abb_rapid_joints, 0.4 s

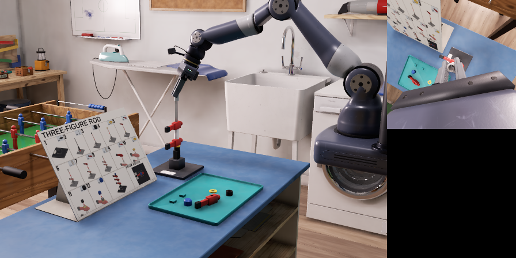R joints -5 54 53 20 52 134, 723 121 1055, 34 30 -89, 67 -74 1, 18. Torso joints 588. Base. Camera -308 1640 1407, 51 -82 -26, -85 -53 0
MoveAbsJ [-5.3,53.8,53.4,19.7,52.1,133.7], vmax, fine, tool0;
g_MoveTo 17.5;
Set_torso [587.9];
Set_base [0.0,0.0,0.0];

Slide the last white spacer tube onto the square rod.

MoveAbsJ [-5.3,54.3,53.6,20.0,51.3,133.3], vmax, fine, tool0;
g_MoveTo 9.6;
Set_base [-0.1,0.0,0.0];
